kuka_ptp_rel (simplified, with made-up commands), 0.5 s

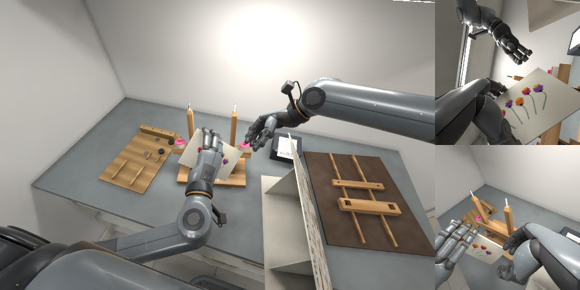R joints 85 56 -83 106 115 -49 50, 505 27 272, -62 39 -68, 77 43 -46, 32, tips 17 22 124, 26 71 125, 6 71 125, -15 72 121. L joints -7 40 -52 128 -74 -72 53, 447 164 249, 71 55 -45, -68 33 -66, 96, tips 17 19 119, 29 -110 122, 6 -108 124, -18 -109 120. Torso joints 692. Base. Head 17 49. Camera 125 23 684, 63 19 -75, 29 -96 0

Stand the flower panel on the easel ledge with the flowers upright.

R: GRIP(32.1)
L: PTP_REL {A1 3.27, A2 -4.45, A3 -4.91, A4 -4.49, A5 -4.49, A6 3.33, A7 2.29}
L: SET_thumb({thumb_x 0.1, thumb_y 1.0, thumb_z 0.1})
L: SET_middle({middle_x 0.0, middle_y 1.5, middle_z 0.3})
L: SET_ring({ring_x 0.0, ring_y 1.1, ring_z 0.1})
